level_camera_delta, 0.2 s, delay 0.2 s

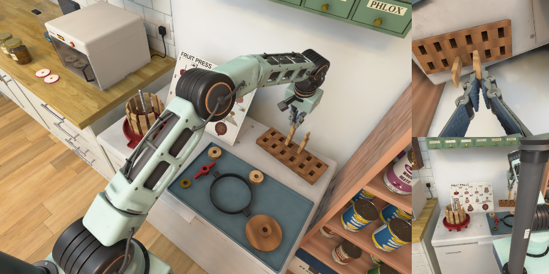R 333 646 613, 17 97 18, -72 0 70, 6. Base. Camera 815, 1 77 64, 100 -1 0

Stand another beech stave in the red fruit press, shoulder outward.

R393487494500494500494 B500500500
